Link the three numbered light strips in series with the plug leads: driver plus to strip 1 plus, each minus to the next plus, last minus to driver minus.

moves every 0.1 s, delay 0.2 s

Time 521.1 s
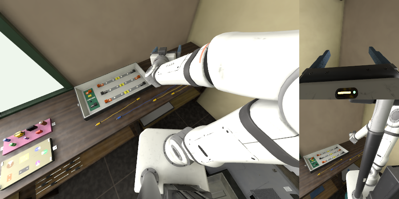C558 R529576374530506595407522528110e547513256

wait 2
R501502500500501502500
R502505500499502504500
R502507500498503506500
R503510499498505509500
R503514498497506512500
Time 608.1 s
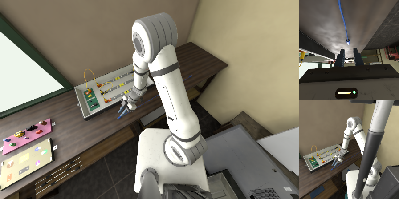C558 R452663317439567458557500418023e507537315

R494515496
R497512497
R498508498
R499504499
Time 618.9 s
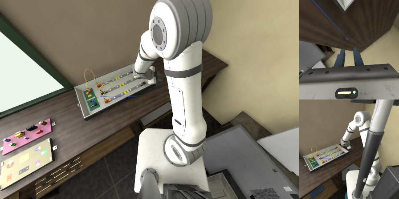C558 R526637379561566543491452587023e519526304

R537518517486491490500
R534522516486491491500
R530525515487491493500
R524528511488492493500
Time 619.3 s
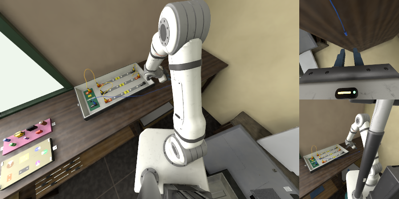C558 R545645388566565537471477593023e524530314

R517530508489493493500
R510526506492495495500
R505518503495497497500
R502509500
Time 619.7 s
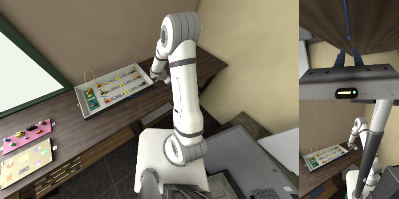C558 R554656393569565533461495592023e526539327

hold
hold
hold
hold
R504502502
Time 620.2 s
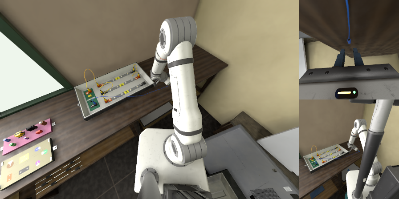C558 R555661394569565532458500591023e526543331

R509506505
R512511506
R512515506
R510516505500499500500
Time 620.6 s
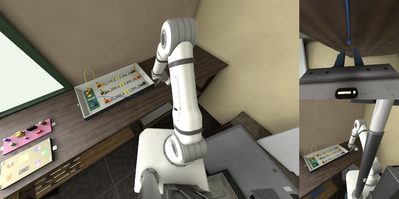C558 R558663395569565532458500591023e527544332

R507515503
R504511502
R503508501
hold
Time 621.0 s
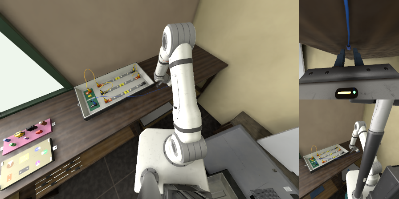C558 R562670397569565532457500591023e529548337

R500501500
hold
hold
R500500500500500500477
hold
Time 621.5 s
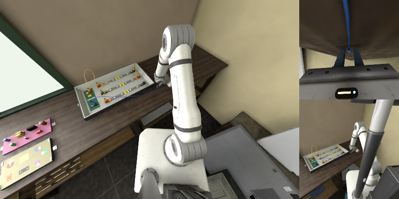C558 R562672397569565532457500590023e529550338

hold
hold
hold
hold
hold
